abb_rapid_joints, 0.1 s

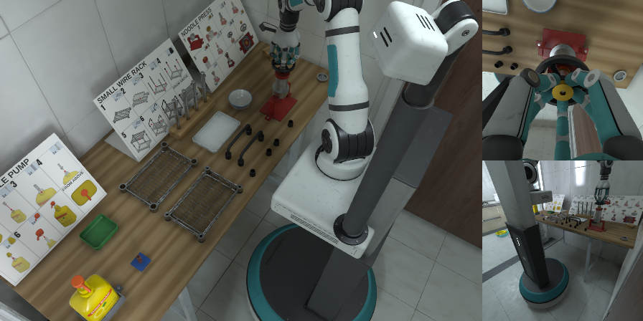R joints 44 33 97 0 50 92, 466 -386 1024, 0 0 -100, -71 -70 0, 24, tips 0 -20 147, 18 -6 146, 11 16 146, -12 17 147, -18 -6 146. Torso joints 761. Base. Camera -77 734 2093, 32 -48 -82, -83 -56 1
MoveAbsJ [43.6,32.6,97.1,0.1,50.2,91.9], vmax, fine, tool0;
g_MoveTo 24.0;
Set_thumb [0.0,-19.5,146.7];
Set_index [18.4,-6.0,146.3];
Set_middle [11.1,16.5,146.2];
Set_ring [-12.1,16.7,147.0];
Set_little [-18.2,-6.0,146.3];
Set_torso [761.4];
Set_base [0.0,0.0,0.0];

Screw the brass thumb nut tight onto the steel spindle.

MoveAbsJ [43.6,32.7,97.0,0.1,50.3,117.9], vmax, fine, tool0;
g_MoveTo 9.4;
Set_thumb [0.0,-9.5,141.9];
Set_index [6.3,1.1,139.3];
Set_middle [4.1,5.5,140.2];
Set_ring [-3.2,3.5,139.1];
Set_little [-4.9,-2.1,139.5];
Set_base [0.0,-0.1,0.0];
